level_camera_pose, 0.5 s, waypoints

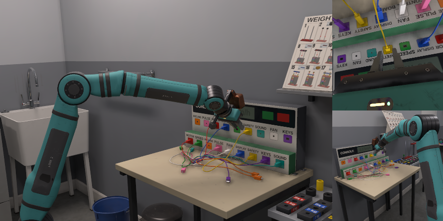R 307 360 1530, 55 67 49, -67 0 75, 27. Camera 531, -1 18 98, 100 4 0
R577590632555567549433500575027

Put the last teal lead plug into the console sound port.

R549595635535572561413500550027
